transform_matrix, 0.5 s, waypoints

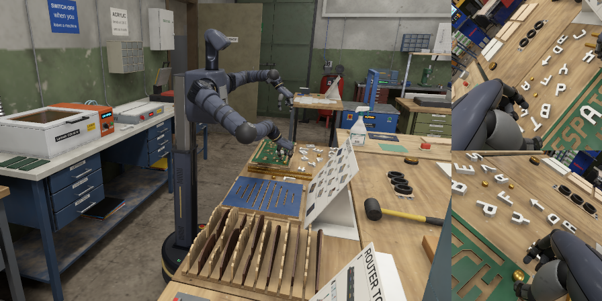R 473 13 63, -2 20 -98, 97 25 3, 17, tips 15 24 124, 15 70 125, 7 43 72, -10 40 65, -21 39 57. L 425 291 273, 0 0 -100, -95 30 0, 31, tips 15 -15 125, 15 -79 126, 6 -44 74, -10 -40 66, -22 -39 60. Base. Camera 620 -1650 653, -27 91 -32, 96 29 2
right matrix: -0.247 0.969 -0.017 0.473 0.949 0.245 0.198 0.013 0.197 0.033 -0.980 0.063; gripper: 0.017; thumb: 0.015 0.024 0.124; index: 0.015 0.070 0.125; middle: 0.007 0.043 0.072; ring: -0.010 0.040 0.065; little: -0.021 0.039 0.057
left matrix: -0.299 -0.954 0.003 0.425 -0.954 0.299 -0.004 0.291 0.003 -0.004 -1.000 0.273; gripper: 0.031; thumb: 0.015 -0.015 0.125; index: 0.015 -0.079 0.126; middle: 0.006 -0.044 0.074; ring: -0.010 -0.040 0.066; little: -0.022 -0.039 0.060
base: 0.000 0.000 0.000

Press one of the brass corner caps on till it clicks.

right matrix: -0.247 0.969 -0.017 0.497 0.949 0.245 0.199 0.018 0.197 0.033 -0.980 0.054; gripper: 0.016; index: 0.015 0.069 0.125; middle: 0.006 0.043 0.073; ring: -0.010 0.040 0.066; little: -0.021 0.039 0.059
left matrix: -0.299 -0.954 0.003 0.425 -0.954 0.299 -0.004 0.291 0.003 -0.004 -1.000 0.272; little: -0.021 -0.039 0.060
